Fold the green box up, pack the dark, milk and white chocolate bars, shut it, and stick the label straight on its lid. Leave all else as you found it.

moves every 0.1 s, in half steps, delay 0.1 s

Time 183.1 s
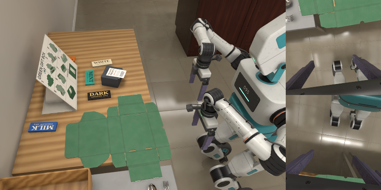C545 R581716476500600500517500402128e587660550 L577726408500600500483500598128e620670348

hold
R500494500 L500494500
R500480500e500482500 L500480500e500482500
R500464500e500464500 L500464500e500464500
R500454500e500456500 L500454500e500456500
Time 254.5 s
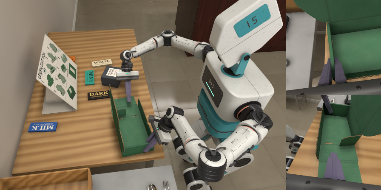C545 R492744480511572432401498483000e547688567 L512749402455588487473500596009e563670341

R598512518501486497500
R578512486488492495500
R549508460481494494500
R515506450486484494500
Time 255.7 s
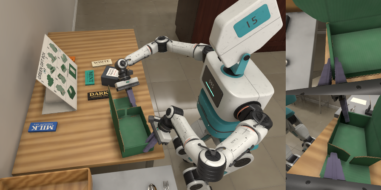C545 R499746463533567433410500456000e536693552 L512749402455588486471500596009e563670342

R536502455
R533504477
R521504492
R496502504
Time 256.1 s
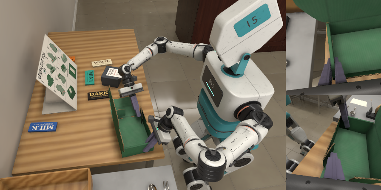C545 R505746452532567433410499457000e535692551 L512749402455588487473500596009e563670341

R474502515
R460500540
R457498562
R460488578508504503500
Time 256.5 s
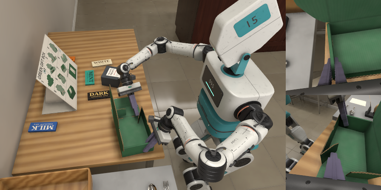C545 R502746455532567433410500457000e535693551 L512749402454588487473500596009e563670341

R463478588519510506540
R461468588530522507540
R460466582540538505540
R472480556539556494540e520448530
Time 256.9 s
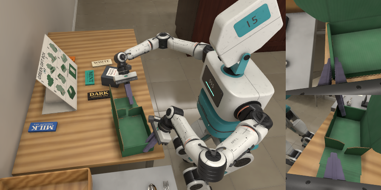C545 R492741475524576440406501465000e539687557 L512749402454588487473500596009e563670341

R488500530535570485540
R495512516531576482525
R493514512530578483500
R490516512529578481500
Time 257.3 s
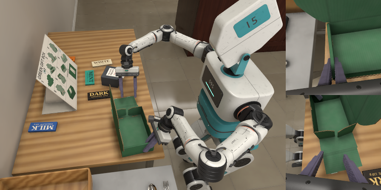C545 R489740484505590456402513515066e542678562 L512749402454588487473500596009e563670341

R488518512527578482500
R486520516530578483500
R484520517529578481500
R480524519527576482500
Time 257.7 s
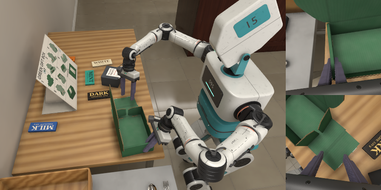C545 R487743486497596474425516564066e539674558 L512749402454588487473500596009e563670341

R483530520526568485500e470490452
R490530512516542492500e479494466
R496528500505516497500
R499520498
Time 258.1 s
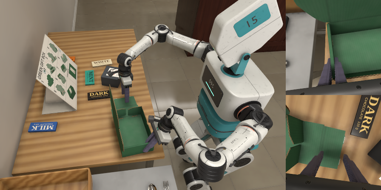C545 R483749490501600495471506596066e533672549 L512749402454588487473500596009e563670341

R499508498500500500500
hold
hold
R497506499
R496512497
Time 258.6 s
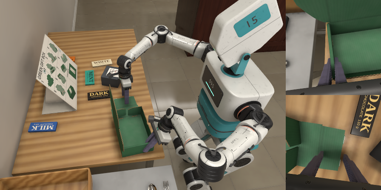C545 R483751490501600495473505596066e533673548 L512749402454588487473500596009e563670341

R496516496
R496514496500502500500
R497508495
R500504491
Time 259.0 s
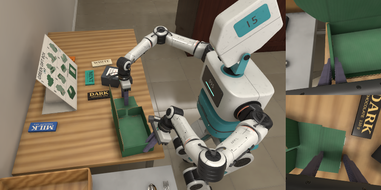C545 R483754490501600495473505596066e532674547 L512749402454588487473500596009e563670341

R503504483
R506504477
R505504479
R505502482
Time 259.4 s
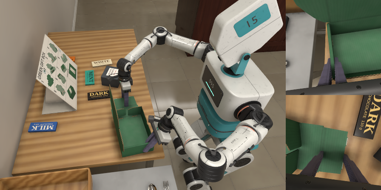C545 R483754488501600496474504596068e531674546 L512749402454588487473500596009e563670341

R505498482
R505490482
R505478482
R506470481
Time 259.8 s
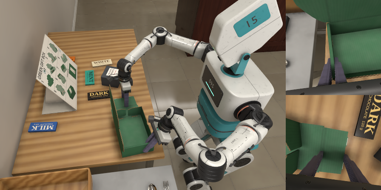C545 R483753487500600497474503597069e531673545 L512749402455588487473501596009e563670341

R508464476
R509462473
R510462466
R513466458
